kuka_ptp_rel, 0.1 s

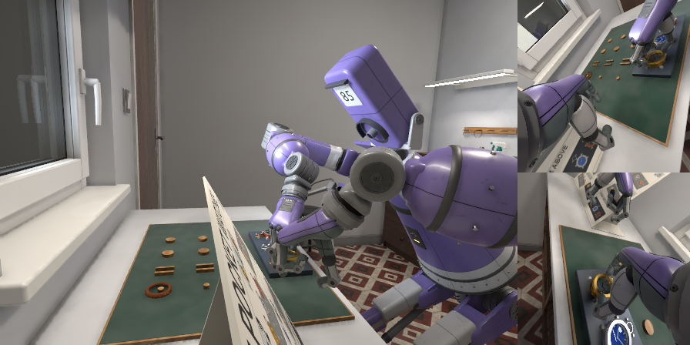R joints 149 23 -104 120 -109 51 -122, 458 85 814, 0 0 -100, 64 76 0, 28, tips 16 18 107, 17 76 108, 7 45 63, -10 43 56. L joints 149 81 -97 115 101 -63 -5, 500 280 861, 0 1 -100, -77 64 0, 34, tips 15 -13 110, 15 -80 111, 6 -43 74, -10 -41 66. Torso joints 213. Base. Camera 675 716 1114, -21 -96 -15, -98 21 3

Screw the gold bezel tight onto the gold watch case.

R: PTP_REL {A1 0.07, A2 -0.55, A3 0.06, A4 0.44, A5 -1.41, A6 1.59, A7 3.70}
R: GRIP(12.0)
